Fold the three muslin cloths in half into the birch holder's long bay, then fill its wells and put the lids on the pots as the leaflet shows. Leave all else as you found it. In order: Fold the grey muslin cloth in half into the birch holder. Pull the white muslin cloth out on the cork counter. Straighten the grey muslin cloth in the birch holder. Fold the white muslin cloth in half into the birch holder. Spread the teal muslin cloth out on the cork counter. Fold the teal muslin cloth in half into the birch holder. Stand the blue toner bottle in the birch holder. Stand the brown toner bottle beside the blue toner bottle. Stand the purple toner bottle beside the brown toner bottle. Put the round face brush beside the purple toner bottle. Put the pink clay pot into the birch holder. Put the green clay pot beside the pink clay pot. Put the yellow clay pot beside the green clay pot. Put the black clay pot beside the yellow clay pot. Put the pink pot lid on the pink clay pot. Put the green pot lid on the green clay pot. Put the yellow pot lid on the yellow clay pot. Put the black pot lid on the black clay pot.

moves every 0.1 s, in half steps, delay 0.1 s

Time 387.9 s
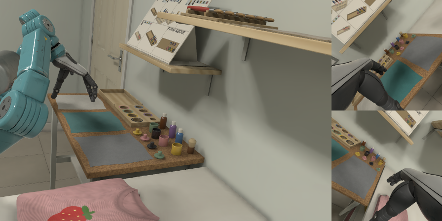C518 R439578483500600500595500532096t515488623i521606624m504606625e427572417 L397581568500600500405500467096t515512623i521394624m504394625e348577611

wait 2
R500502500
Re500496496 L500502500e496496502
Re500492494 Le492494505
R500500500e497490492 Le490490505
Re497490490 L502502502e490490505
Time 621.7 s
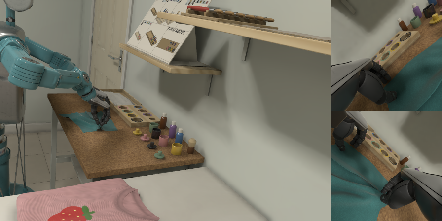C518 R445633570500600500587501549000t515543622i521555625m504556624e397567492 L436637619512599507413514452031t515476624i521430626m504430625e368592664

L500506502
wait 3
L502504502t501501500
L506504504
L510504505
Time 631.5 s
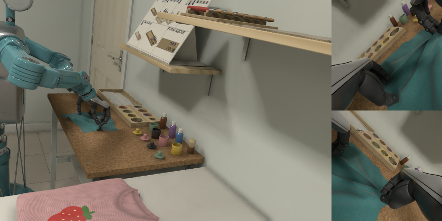C518 R444633570500600500587500549000t515543622i521555625m504556624e397567492 L421638609501600500412500452037t514485625i521432625m504432625e368592664

Lt502478496i500508498m500505499
L504506504
Lt501488497i500506498m500504499
Lt500497500i500503500m500502500
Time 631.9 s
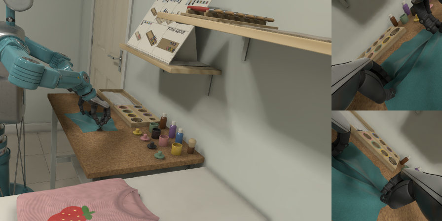C518 R445633570500600500587501549000t515543622i521555625m504556624e397567492 L422639610501600500412501452013t516466622i521439623m504437624e368592664

Lt499502501i500500501
Lt499504502i500498502m500501501
Lt499504501
Lt500504501i500498501m500501501
L498504500m500502501
Lt500502501
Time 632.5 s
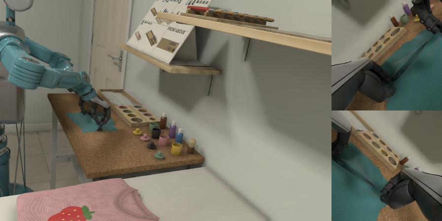C518 R445633570500600500587501549000t515543622i521555625m504556624e397567492 L422639610502600501412502452013t516468623i521440624m504439625e368592664

Lt500502501
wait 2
Lt500498500i500501500m500502500
Lt500493498i500505499m500504499
L498504498500498500500t501488496i500508497m500506498
Lt501488497i500507498
L498504498502500498500
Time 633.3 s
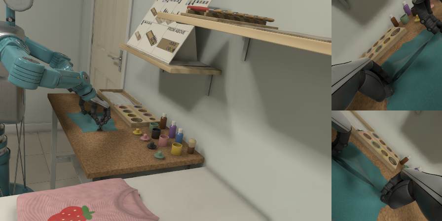C518 R445633570500600500587501549000t515543622i521555625m504556624e397567492 L422639610502600501413502451005t516462622i521444623m504441625e368592664

Li500504499m500502499
L500504500500500500500t501494498i500505499m500503500
Lt501493498i499506499
Li499506498
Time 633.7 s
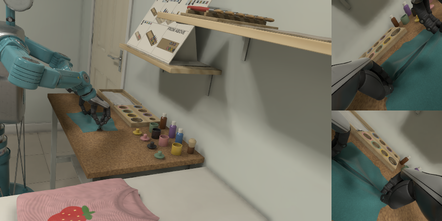C518 R445633570500600500587501549000t515543622i521555625m504556624e397567492 L422639610503600501413503451000t516460622i521445624m504445624e368592664

L500504500t501492497i499507497m500503499
Lt501491497i500507498m501504499
hold
hold
L500504500i499507498
Li499507497
Lt501490497
Li500508497m500504499
hold
Lt501489496
Lm500504498
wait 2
L500500500
hold
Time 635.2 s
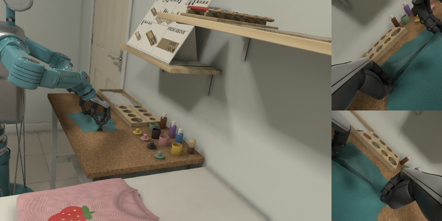C518 R445633570500600500587501549000t515543622i521555625m504556624e397567492 L422639610503600501413503451000t516460623i521446624m504447624e368592664

L500498498
L500496498
L500492498
L500488500
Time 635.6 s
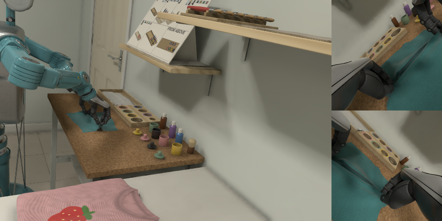C518 R445633570500600500587501549000t515543622i521555625m504556624e397567492 L422638610503600501413503451000t516460623i521446625m504447624e368591664

L500486500
L500488500
L500490500
L500492500
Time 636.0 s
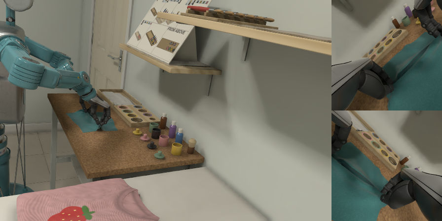C518 R445633570500600500587501549000t515543622i521555625m504556624e397567492 L422635610503600501413503451000t516459623i521446625m504448624e368590664

L500494500
L500496500
hold
hold
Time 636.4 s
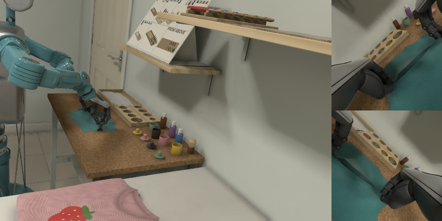C518 R445633570500600500587501549000t515543622i521555625m504556624e397567492 L422634610503600501413503451000t516459623i521446625m504448624e368590664

hold
R500498500 L500496500
R500494500 L500492500
R500490500 L500486500
R500486500 L502482502
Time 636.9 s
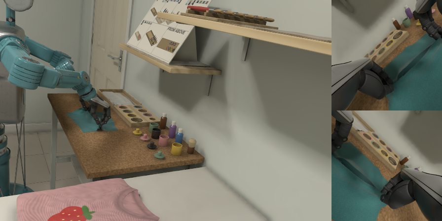C518 R445633570500600500587501549000t515543622i521555625m504556624e397567492 L422633610503600501413503451000t516459623i521446625m504448624e368589664

R500482500 L502478502e506480504
R500480500 L500474502500502502500e508474505
R500480500 L500472502e506472506
R500478500 L502472502e506472504
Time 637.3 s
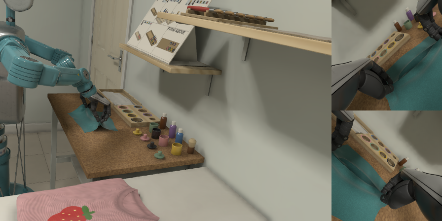C518 R445629570500600500587500549000t515543622i521555625m504556624e397566491 L422629610502600501413503452000t516459623i521446625m504448624e370586665

R500476500 L502472502e506472504
R500476500 L500474502e506472504
R502476500 L500472502498500502500e504472504
R502476500 L502472500e504470502
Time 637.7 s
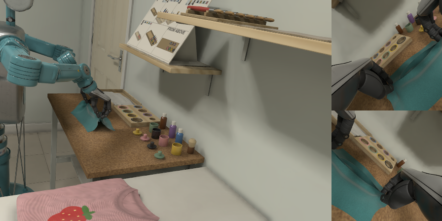C518 R445624570500600500587501549000t515543622i521555625m504556624e396565491 L422623611502600501412502452000t516459623i521446625m504448624e371580666

R502474500 L502472502e504470504
R500474500 L502474502e504472502
R500474500 L500472502e504472502
R500472500 L500472500e502472502
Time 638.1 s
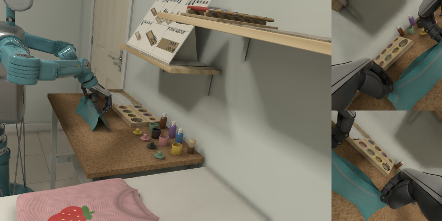C518 R445619570500600499587501549000t515543622i521555625m504556624e395564491 L422617611501600500412501452000t516459623i521446625m504448624e372574666

R502474500 L502472502500500502500e502470500
R502474500 L502472502e502470498
R502474500 L500472502e502470498
R500474500 L500474500e500470502
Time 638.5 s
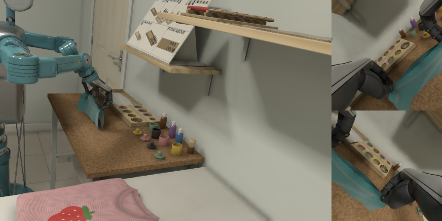C518 R445613570500600500587500549000t515543622i521555625m504556624e395563491 L423611611500600501412501452000t516459623i521446625m504448624e372568666

R502476500 L502476500e498472504
R502482502 L502480502e500476498
R502486500 L500484502e498478502
R500490500 L500490500e498484502
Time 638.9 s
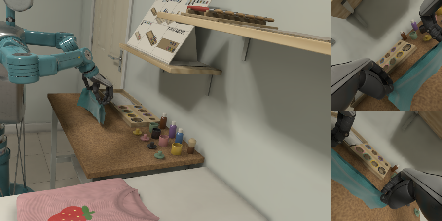C518 R445608570500600500587500549000t515543622i521555625m504556624e395563491 L423606611500600500412500452000t516459623i521446625m504448624e372562666

R500494500 Le498488502
hold
hold
hold
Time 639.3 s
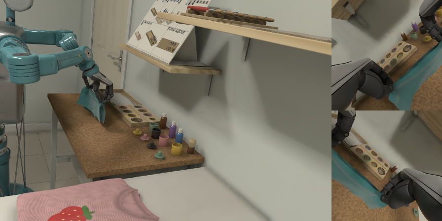C518 R445607570500600500587501549000t515543622i521555625m504556624e396563491 L423604611500600500412500452000t516459623i521446625m504448624e372559666

hold
hold
hold
hold
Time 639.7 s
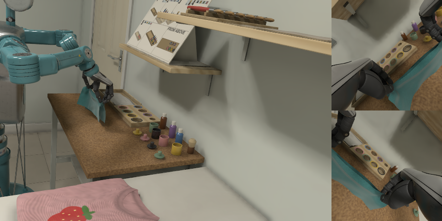C518 R445607570500600500587501549000t515543622i521555625m504556624e396563491 L423604611500600500412500452000t516459623i521446625m504448624e372559666

hold
hold
hold
hold
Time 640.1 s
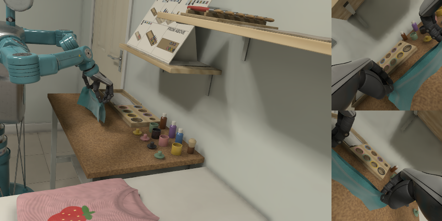C518 R445607570500600500587501549000t515543622i521555625m504556624e396563491 L423604611500600500412500452000t516459623i521446625m504448624e372559666

hold
hold
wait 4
R502500498 L500500502
Le498488502
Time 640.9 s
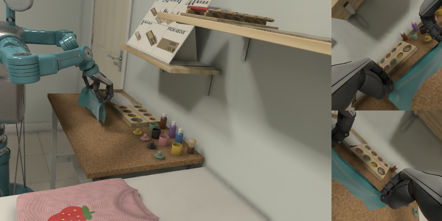C518 R445607570500600500587501549000t515543622i521555625m504556624e396563491 L423604611500600500412500452000t516459623i521446625m504448624e372559666

R502500498 L498500504
R502500498 Le498482502
R502500496 L498500502
L498498502
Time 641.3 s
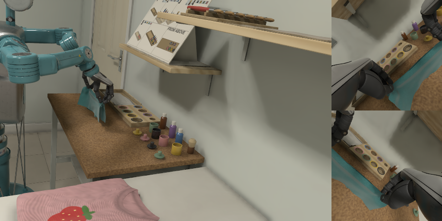C518 R446607570500600500587501549000t515543622i521555625m504556624e395563491 L422604612500600501412501452000t516459623i521446625m504448624e372557667

hold
hold
hold
hold
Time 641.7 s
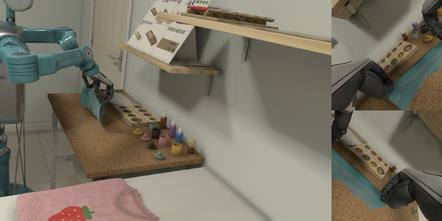C518 R446607569500600500587501549000t515543622i521555625m504556624e395563491 L422604612500600500412500452000t516459623i521446625m504448624e371556667

hold
hold
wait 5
B498500500
B489502500
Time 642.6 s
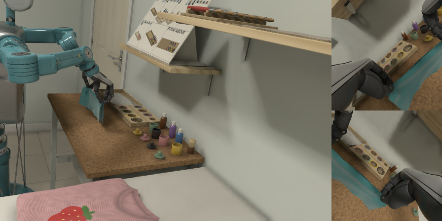C518 R446607569500600500587501549000t515543622i521555625m504556624e395563491 L422604612500600500412500452000t516459623i521446625m504448624e371556667

B475504499
R496496498502500498500 B461505499
L494498498500500500500 B451506499
B445508499
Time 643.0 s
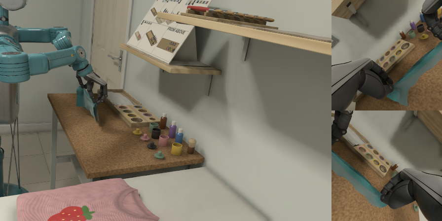C518 R434607564500600500587500548000t515543622i521555625m504556624e380562484 L411604607500600500412500452000t516459623i521446625m504448624e357556661

B443508499
R498500500 B445508499
B452507499
B463505499
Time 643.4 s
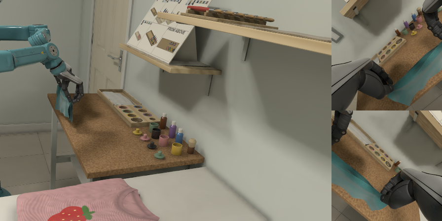C518 R413607556500600500588500548000t515543622i521555625m504556624e362562477 L390604599500600500412500452000t516459623i521446625m504448624e339556655

B476503500
B490501500
hold
hold
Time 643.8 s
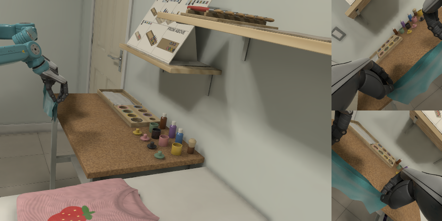C518 R402607551500600500588499548000t515543622i521555625m504556624e350562473 L378604594500600500412500452000t516459623i521446625m504448624e328556650

hold
hold
hold
hold
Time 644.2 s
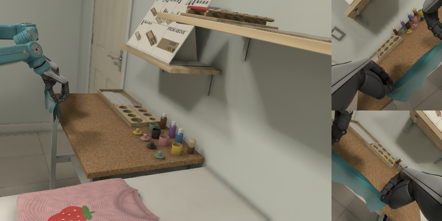C518 R403607552500600500588500548000t515543622i521555625m504556624e351562473 L379604595500600500412500452000t516459623i521446625m504448624e329556650

hold
hold
hold
hold
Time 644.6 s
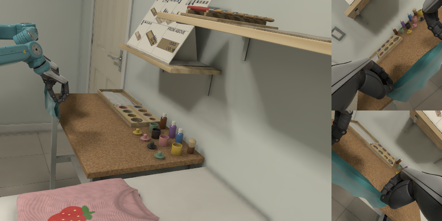C518 R402607552500600500588500548000t515543622i521555625m504556624e351562473 L379604594500600500412500452000t516459623i521446625m504448624e329556650

hold
hold
hold
hold
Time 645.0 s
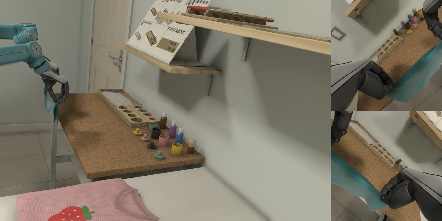C518 R402607552500600500588500548000t515543622i521555625m504556624e351562473 L379604594500600500412500452000t516459623i521446625m504448624e329556650

hold
hold
hold
hold
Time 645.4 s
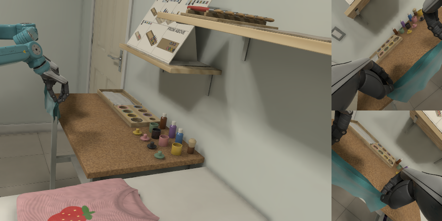C518 R402607552500600500588500548000t515543622i521555625m504556624e351562473 L379604594500600500412500452000t516459623i521446625m504448624e329556650

hold
hold
hold
hold
hold
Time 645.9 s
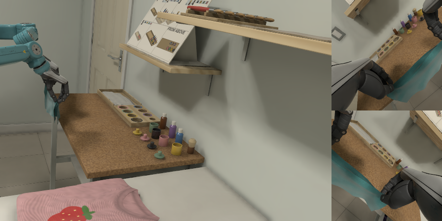C518 R402607552500600500588500548000t515543622i521555625m504556624e351562473 L379604594500600500412500452000t516459623i521446625m504448624e329556650

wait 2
R496500506 L496500506
R493500515 L493500515
R488500525 L488500525
R484500533 L484498533
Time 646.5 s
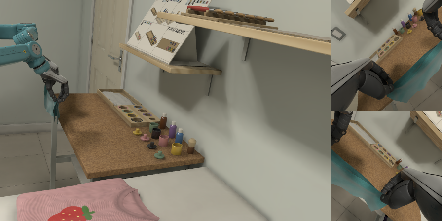C518 R402607553500600500588500548000t515543622i521555625m504556624e352563473 L378604596500600500412500453000t516459623i521446625m504448624e328556652

R479500542 L481498542
R478500548 L478498548e488482549
R476500552 L476500552e484470549
R474500552 L474498552e482478552
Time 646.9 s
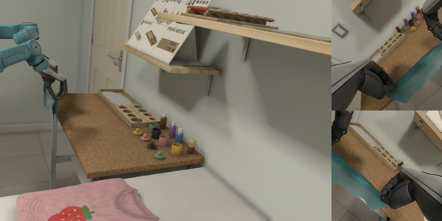C518 R398607561500600500588500548000t515543622i521555625m504556624e358567478 L374604604500600500412500453000t516459623i521446625m504448624e327555661

R474502552 L474498550e482492552
R474502552 L476498550e482496548
R476502552 L476498552e478494550
R476502552 L476500552
